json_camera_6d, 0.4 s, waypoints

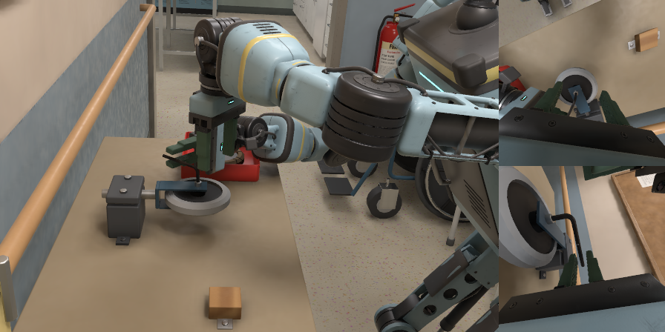R -147 -18 1078, -68 27 -68, 7 -90 -43, 18. L -59 -18 991, -6 90 42, -50 34 -80, 70. Base. Camera 580, 6 -90 -43
{"right": {"position": [-0.147, -0.018, 1.078], "rotation": [0.726, 0.343, -0.596, 0.069, -0.899, -0.433], "gripper": 0.018}, "left": {"position": [-0.059, -0.018, 0.991], "rotation": [0.863, 0.262, -0.432, -0.501, 0.338, -0.796], "gripper": 0.070}, "base": [0.000, 0.000, 0.000]}

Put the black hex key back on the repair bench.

{"right": {"position": [-0.152, -0.019, 1.076], "rotation": [0.768, 0.325, -0.551, 0.069, -0.899, -0.432], "gripper": 0.018}, "left": {"position": [-0.059, -0.018, 0.991], "rotation": [0.863, 0.262, -0.432, -0.501, 0.338, -0.796], "gripper": 0.070}, "base": [0.000, 0.000, 0.000]}
